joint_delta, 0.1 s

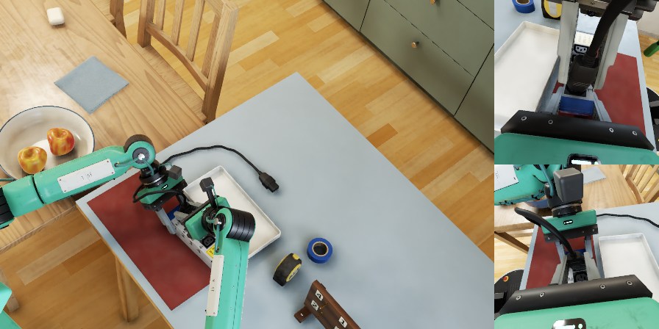R joints 43 11 -37 81 -112 78 -46, 654 42 88, 5 73 -68, 100 -8 0, 30. L joints 40 18 -34 76 -104 82 -65, 652 53 24, -5 -72 -69, -100 7 0, 50. Torso joints 611. Camera -17 -537 1656, 47 30 -83, 66 -75 10

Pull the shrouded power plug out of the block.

R501494510500495511501491 L495498496489493493490490 T499
